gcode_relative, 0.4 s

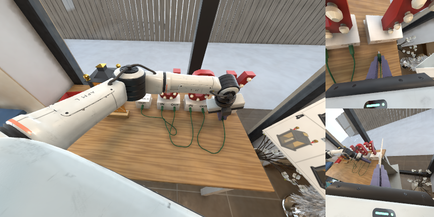R 462 -522 301, 54 68 -50, 47 -73 -49, 3. L 571 -132 42, 32 -29 -90, 24 -89 38, 13. Base. Head 21 48. Camera 143 29 489, 62 24 -74, 37 -93 0

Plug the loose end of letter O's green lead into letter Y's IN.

T1 G91 G1 X0.0 Y0.0 Z0.0 A0.0 B0.0 C0.0 S0.2
T2 G91 G1 X15.9 Y5.2 Z-4.2 A-1.2 B-1.0 C2.0 S0.0
